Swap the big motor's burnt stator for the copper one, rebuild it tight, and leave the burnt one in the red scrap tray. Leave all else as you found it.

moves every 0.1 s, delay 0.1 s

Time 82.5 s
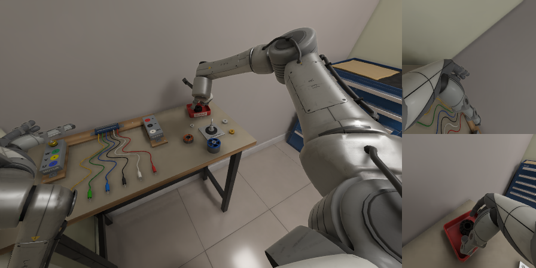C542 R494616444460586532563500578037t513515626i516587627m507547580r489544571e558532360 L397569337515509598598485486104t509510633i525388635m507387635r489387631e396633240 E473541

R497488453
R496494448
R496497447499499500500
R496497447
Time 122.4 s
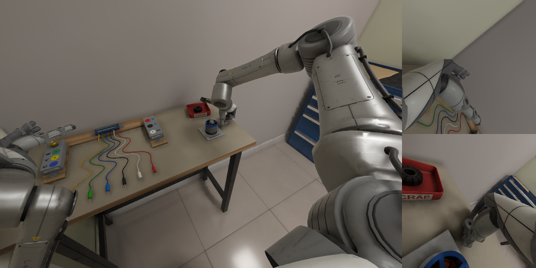C542 R530628420500600500553500585012t516531622i518570623m507547579r489543570e574526356 L397569338515509598598485486104t509510633i525388635m507387635r489387631e396633239 E473541

Rt501511497i502489496m500500497r500500497
Rt501511497m500500497r500500497
R500493499t501511497m500500497r500500497
R500485498t501511497m500500497r500501497
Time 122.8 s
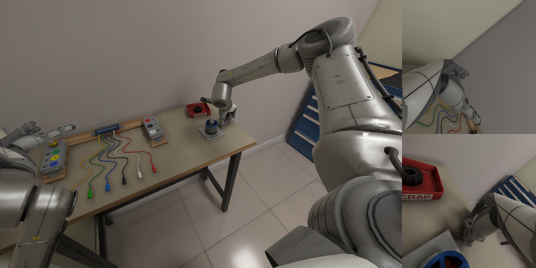C542 R530628420500600500553500585011t517532621i518569623m507547574r489543566e574526356 L397569338515509598598485486104t509510633i525388635m507387635r489387631e396633239 E473541

R498474497500498500500t500511497m500500497r500501497
R496468495500494500500t500511497m500500497e507485493
R493472493500490500500t500511497m500500497r500501498e510484491
R491480490500486500500t500511497m500501498e511489492
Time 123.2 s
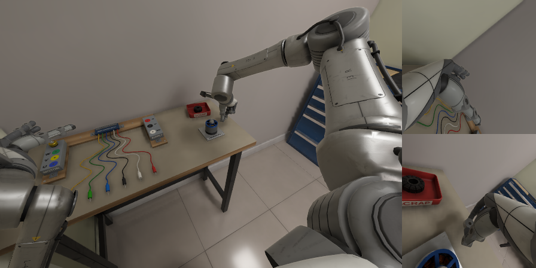C542 R529618419500600500549500587011t517532621i518569623m507547571r489544562e577521353 L397569337515509598598485486104t509510633i525388635m507387635r489387631e396633239 E473541

R490486489500483500500t500511497m500501498r500501499e511493493
R490489489500482500500t500511497m500501499r500502499e510495494
R490491489500482500500t500511497m500501499e510496494
R489491488500482501500t500511497
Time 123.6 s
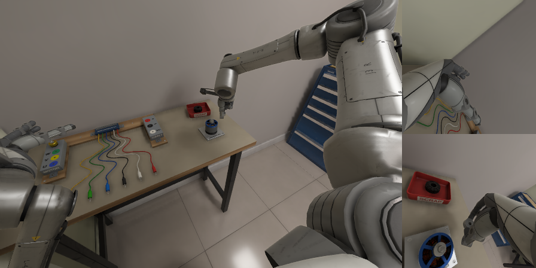C542 R525612415501600500527500596011t517532621i518569623m507548568r489546561e582517350 L397569338515509598598485486104t509510633i525388635m507387635r489387631e396633239 E473541

R489492488500483501500t500511497
R489491488500483500500t500511497
R489491488500482500500t500511497
R489491488500482501500t500511497
